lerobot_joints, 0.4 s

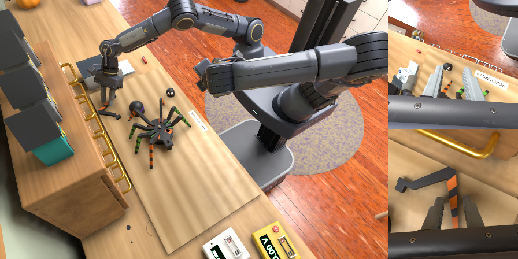R joints -5 62 -47 57 -123 -53 -77, 714 -299 30, 43 26 -87, 51 -86 0, 30. L joints 4 27 29 90 -163 -72 -151, 417 2 256, -28 -68 -67, -26 73 -63, 30. Torso joints 514. Base. Camera 769 497 821, -31 -49 -82, -85 53 0
{"right_j1.pos": -4.8, "right_j2.pos": 62.4, "right_j3.pos": -46.9, "right_j4.pos": 57.2, "right_j5.pos": -122.7, "right_j6.pos": -52.6, "right_j7.pos": -76.6, "right_grip.pos": 27, "left_j1.pos": 3.7, "left_j2.pos": 27.2, "left_j3.pos": 28.8, "left_j4.pos": 90.3, "left_j5.pos": -163.3, "left_j6.pos": -72.3, "left_j7.pos": -151.1, "left_grip.pos": 28, "t1.pos": 513.6, "forward.pos": 0.0, "left.pos": 0.0, "turn_left.pos": 0.0}

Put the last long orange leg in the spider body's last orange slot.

{"right_j1.pos": -4.8, "right_j2.pos": 62.8, "right_j3.pos": -46.7, "right_j4.pos": 57.2, "right_j5.pos": -122.5, "right_j6.pos": -52.2, "right_j7.pos": -76.7, "right_grip.pos": 0, "left_j1.pos": 3.7, "left_j2.pos": 27.2, "left_j3.pos": 28.8, "left_j4.pos": 90.2, "left_j5.pos": -163.3, "left_j6.pos": -72.3, "left_j7.pos": -151.1, "left_grip.pos": 28, "t1.pos": 513.6, "forward.pos": -0.2, "left.pos": -0.1, "turn_left.pos": 0.0}
